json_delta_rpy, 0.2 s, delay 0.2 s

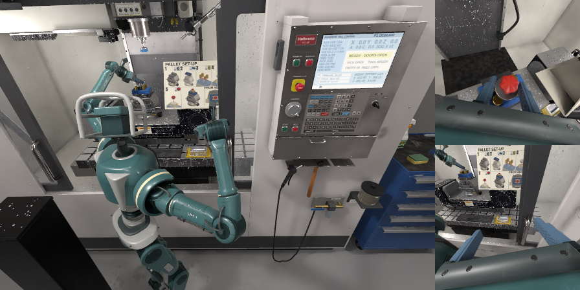R 334 -210 1453, 52 76 -40, 85 -50 17, 110. L 414 632 1443, 75 16 -64, 22 -98 1, 46. Base. Camera -171 -826 1886, 55 63 -55, 74 -67 -3

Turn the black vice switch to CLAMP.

{"left": {"position": {"x": -18.4, "y": -11.5, "z": 12.4}}}
